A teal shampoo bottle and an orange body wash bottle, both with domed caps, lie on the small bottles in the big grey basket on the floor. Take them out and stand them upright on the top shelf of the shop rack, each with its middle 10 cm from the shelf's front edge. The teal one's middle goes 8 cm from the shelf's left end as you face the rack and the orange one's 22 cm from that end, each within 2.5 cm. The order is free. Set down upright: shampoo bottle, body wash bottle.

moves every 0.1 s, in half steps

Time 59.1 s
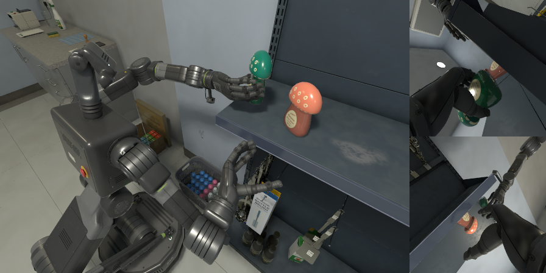C544 R534602326592475531469504595096t515488623i521606624m504606625r487607622l472604602e493679314 L539580388597475497501494600078t515499625i522405625m504409626r488409622l473408608e430601460

hold
hold
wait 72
L499514501501498499500
L501532501503498497500
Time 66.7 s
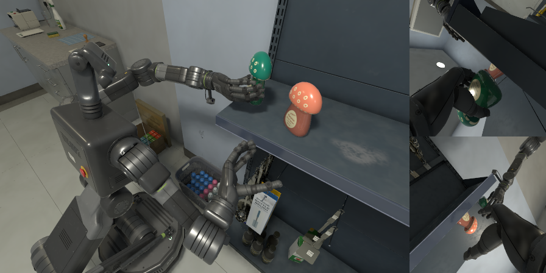C544 R534602326592475531469504595096t515488623i521606624m504606625r487607622l472604602e493679314 L539582388597475498500494600078t515499625i522405625m504409626r488409622l473408608e430602460

L503540503
L501534501500500497500
L497528500
L496526498501500499500
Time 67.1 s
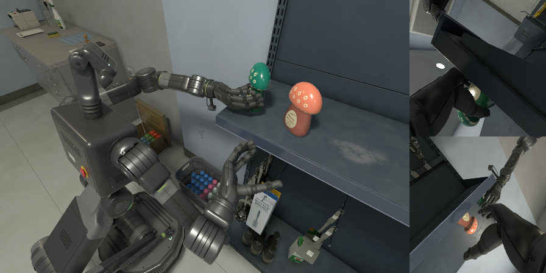C544 R534602326592475531469504595096t515488623i521606624m504606625r487607622l472604602e493679314 L540590389597474498500493600078t515499625i522405625m504409626r488409622l473408608e432612461

L497518500
L497512500
L497506500
hold
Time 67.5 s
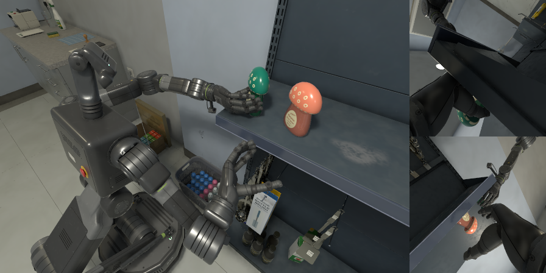C544 R534602326592475531469504595096t515488623i521606624m504606625r487607622l472604602e493679314 L540593389596474498500492600078t515499625i522405625m504409626r488409622l473408608e432616461

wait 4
Lt502465498i498528500
hold
hold
Lt502468499i499525501m501506501
Lt501486501i500511501m500503500l500499500
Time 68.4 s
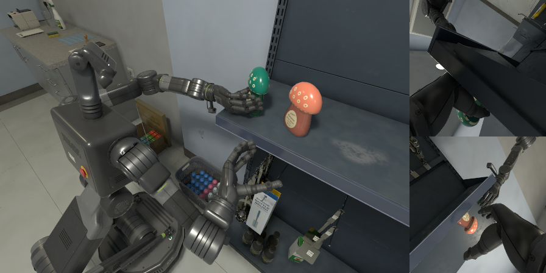C544 R534602326592475531469504595096t515488623i521606624m504606625r487607622l472604602e493679314 L540593389596474498500493600078t515499625i521404625m504408626r488409622l473408608e432616461

Lt500501500i501500500m500500499
Lt500501500i500499500m500499499r500499500
Lt500501500i500499500m500498500r500498500l500498499
Lt499500501i499499501m500498501r500496500l500498499
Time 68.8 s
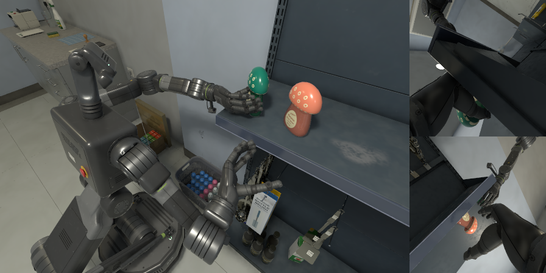C544 R534602326592475531469504595096t515488623i521606624m504606625r487607622l472604602e493679314 L540593389596474498500493600085t516504625i521401625m504406625r487407622l473407608e432615461

Lt499502500i499498500m500496500r500495500l500496498
Lt500507499i500493499m500488500r500486500l500490495
Lt500508498r500488500
Li500495499r500492500
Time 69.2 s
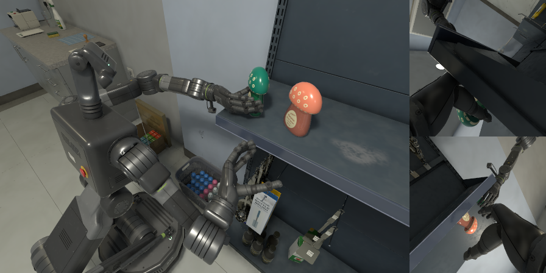C544 R534602326592475531469504595096t515488623i521606624m504606625r487607622l472604602e493679314 L540593389596474498500493600096t515510624i521395624m504396626r487395622l473399604e432615461

Lt500503499i500499500r500498500l499498499
Ll499499500
hold
Li500501500l500499500
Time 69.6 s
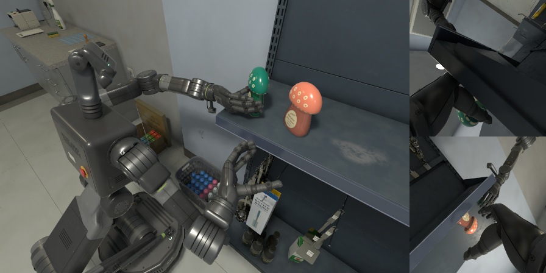C544 R534602326592475531469504595096t515488623i521606624m504606625r487607622l472604602e493679314 L540593389596474498500493600096t515513623i521393624m504394626r487393622l472396603e432615461

hold
hold
hold
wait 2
L483498500
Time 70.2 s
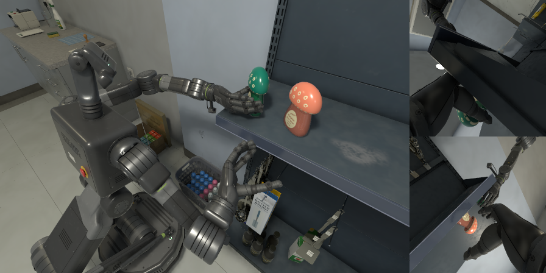C544 R534602326592475531469504595096t515488623i521606624m504606625r487607622l472604602e493679314 L540593389596474498500493600096t515513623i521394624m504394626r487393622l472397603e432615461

L465496500
L443494501e485528528
L429492504e479528533
L421488498e476518533
